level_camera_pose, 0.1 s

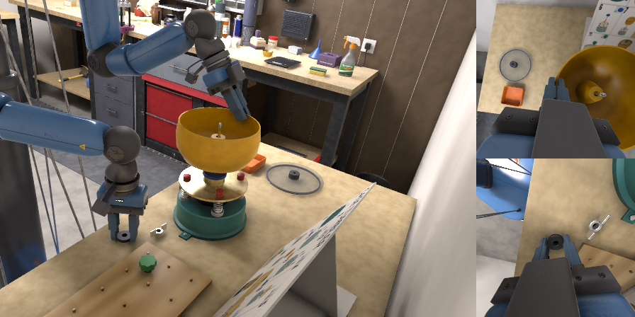R -188 557 635, 0 100 0, 100 0 -1, 31. L 49 312 820, 53 82 -21, -55 15 -82, 6. Camera 572, 6 47 88, 99 -12 0
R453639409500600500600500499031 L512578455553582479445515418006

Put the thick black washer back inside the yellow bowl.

R453639409500600500600500499000 L512583455553582478444514418000
